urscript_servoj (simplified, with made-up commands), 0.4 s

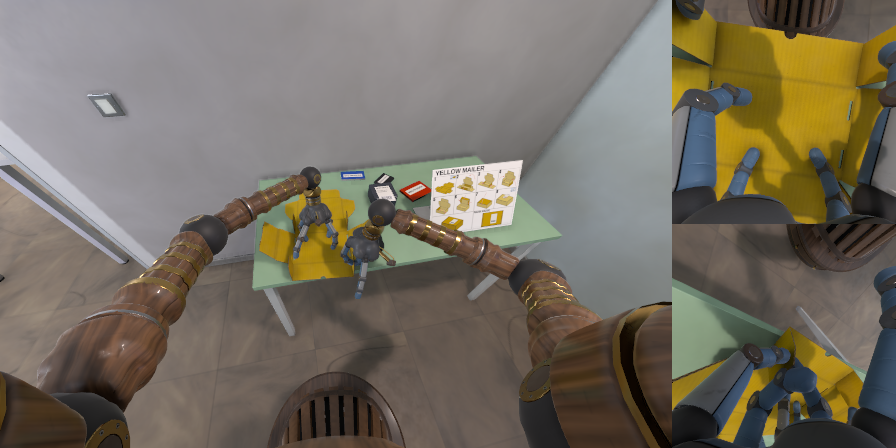R joints 53 57 -97 115 63 -87 -23, 567 -110 63, 0 21 -98, 9 97 21, 0, tips 0 -1 174, 139 0 161, 0 16 173, 26 0 113. L joints 15 65 -83 60 83 -96 9, 698 33 37, -37 -6 -93, -76 59 27, 189, tips 0 141 158, 72 0 179, 4 -67 177, -68 4 177. Torso joints 375. Base. Camera 113 -6 817, 66 -4 -75, -6 -100 0
right: servoj([0.9256, 1.0021, -1.6922, 2.0065, 1.1047, -1.5187, -0.3968])
right: rq_move(255)
right: set_thumb([0.000, -0.001, 0.174])
right: set_index([0.139, 0.000, 0.161])
right: set_middle([0.000, 0.016, 0.173])
right: set_ring([0.026, 0.000, 0.113])
left: servoj([0.2678, 1.1336, -1.4523, 1.0468, 1.4409, -1.6833, 0.1504])
left: rq_move(9)
left: set_thumb([0.000, 0.141, 0.158])
left: set_index([0.072, 0.000, 0.179])
left: set_middle([0.004, -0.067, 0.177])
left: set_ring([-0.068, 0.004, 0.177])
set_torso([0.375])
set_base([0.000, 0.000, 0.0000])

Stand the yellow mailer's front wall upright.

right: servoj([0.8865, 1.0200, -1.6444, 1.9572, 1.1375, -1.5247, -0.4195])
right: set_thumb([0.000, 0.017, 0.159])
right: set_middle([0.000, 0.000, 0.164])
right: set_ring([0.025, 0.000, 0.113])
left: servoj([0.2483, 1.1253, -1.4515, 0.9995, 1.4554, -1.6908, 0.1240])
left: rq_move(1)
left: set_thumb([0.000, 0.142, 0.158])
left: set_middle([0.000, -0.072, 0.179])
left: set_ring([-0.072, 0.000, 0.179])
set_base([0.000, 0.000, 0.0003])
